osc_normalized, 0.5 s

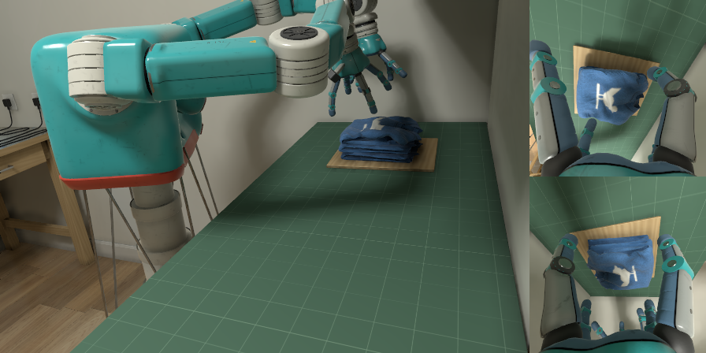R 530 22 176, 26 18 -95, -18 97 14, 126, tips 0 -73 123, 72 0 123, 0 73 123, -72 0 123. L 614 191 179, 15 -8 -99, 83 55 8, 102, tips 0 58 123, 96 0 109, 0 -58 123, -96 0 109. Base. Camera 305 -949 393, -2 93 -37, 99 -2 -11

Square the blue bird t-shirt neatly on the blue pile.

[0.000, -0.036, -0.002, 0.034, -0.008, 0.022, -1.00, 0.000, 0.000, 0.000, 0.000, 0.000, 0.000, 0.000, 0.000, 0.000, 0.000, 0.000, 0.000, 0.068, -0.076, -0.048, -0.031, -0.002, 0.000, -0.11, 0.000, -0.066, 0.005, 0.000, 0.000, 0.000, 0.000, 0.107, 0.003, 0.000, 0.000, 0.000, 0.000, 0.000, 0.000]
